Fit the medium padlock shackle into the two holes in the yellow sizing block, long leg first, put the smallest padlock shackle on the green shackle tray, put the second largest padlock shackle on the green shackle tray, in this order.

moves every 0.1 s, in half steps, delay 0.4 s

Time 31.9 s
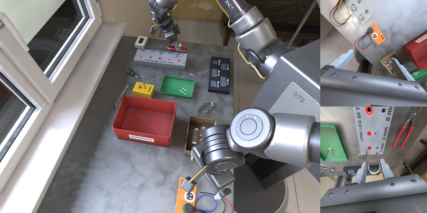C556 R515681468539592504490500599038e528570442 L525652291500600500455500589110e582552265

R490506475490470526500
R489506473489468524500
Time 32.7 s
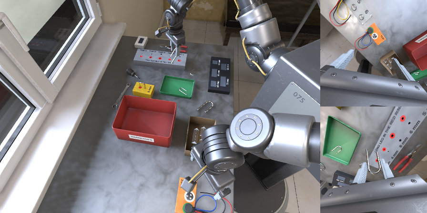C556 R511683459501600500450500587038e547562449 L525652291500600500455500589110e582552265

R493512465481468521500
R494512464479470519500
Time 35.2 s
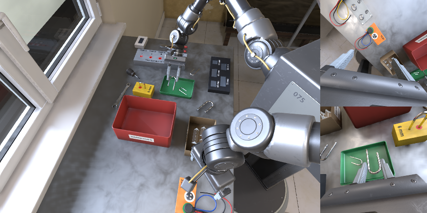C556 R506705429484574435403500524038e552596473 L525652291500600500455500589110e582552265

hold
hold
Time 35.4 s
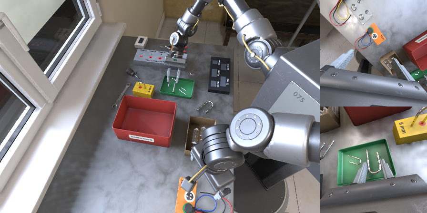C556 R506708429484574435403500524044e551598473 L525652291500600500455500589110e582552265

R500472500
R501444502
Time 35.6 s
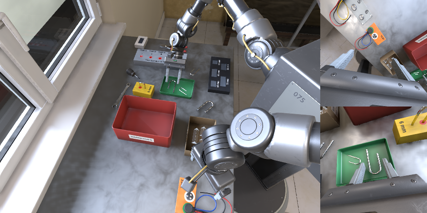C556 R506708429484574435403500524051e551599473 L525652291500600500455500589110e582552265

R503416507509500498500
R506402513516498498500
R505392519522498495500
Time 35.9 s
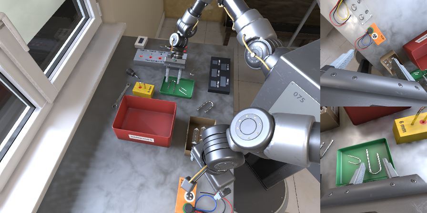C556 R506708429484574435403500524051e550599473 L525652291500600500455500589110e582552265

R505394522523500494500
R505408522521500494500
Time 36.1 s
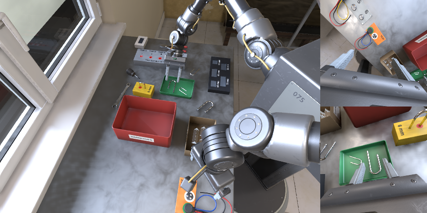C556 R506703429484574435403500524051e552594472 L525652291500600500455500589110e582552265

R505430516516500495500
R503460510
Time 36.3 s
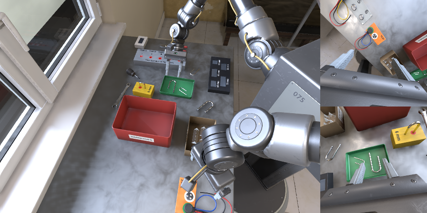C556 R507694431485578439403500524051e556585470 L525652291500600500455500589110e582552265

hold
hold
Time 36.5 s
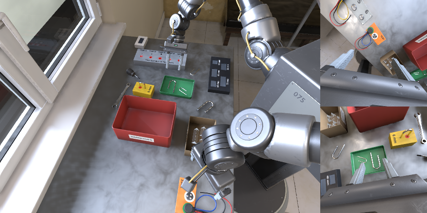C556 R507683433486583446403499524051e560574465 L525652291500600500455500589110e582552265

hold
hold
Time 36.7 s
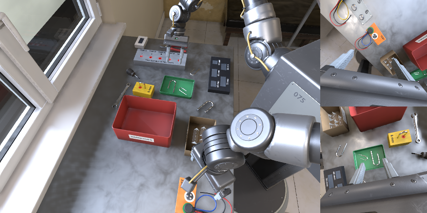C556 R508675435488586451403500524051e562567460 L525652290500600500455500589110e582552265

hold
hold
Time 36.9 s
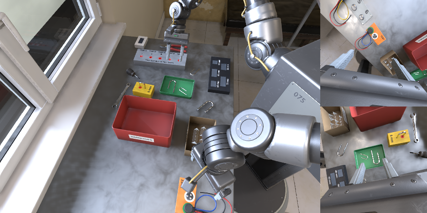C556 R508673435488587452403500524051e563565459 L526652290500600500455500589110e582552265

hold
hold
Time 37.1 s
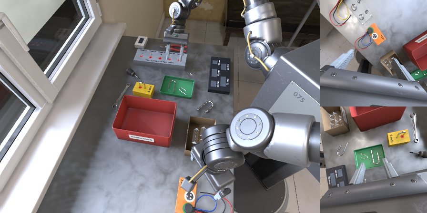C556 R508674435488587452403500524051e563565459 L525652291500600500455500589110e582552265

hold
hold
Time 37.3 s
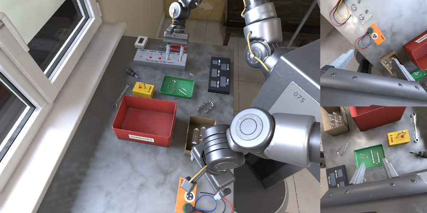C556 R508674435488587452403500524051e563565459 L525652291500600500455500589110e582552265

hold
hold
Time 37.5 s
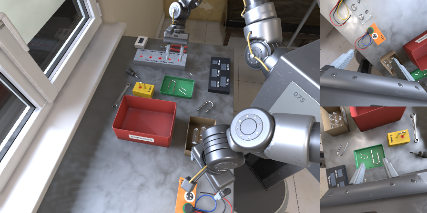C556 R508674435488587452403500524051e563565459 L525652291500600500455500589110e582552265

hold
hold
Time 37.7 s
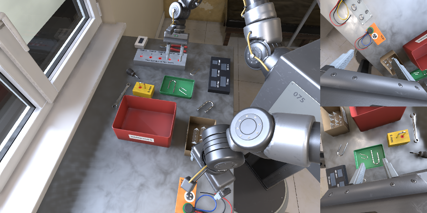C556 R508674435488587452403500524051e563565459 L525652291500600500455500589110e582552265

hold
hold
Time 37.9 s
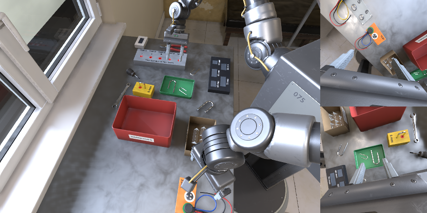C556 R508674435488587452403500524051e563565459 L525652291500600500455500589110e582552265

done
